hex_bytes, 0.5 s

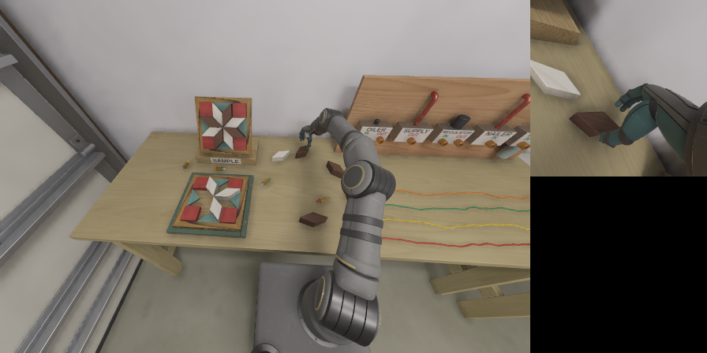R 189 536 662, 0 100 0, -30 0 95, 51, tips 12 7 104, 17 71 105, 3 71 105. Base. Camera 1459, 0 76 65, 100 0 0

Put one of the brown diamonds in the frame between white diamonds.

80480387A8008008005CD800800800800800800800800800800800800
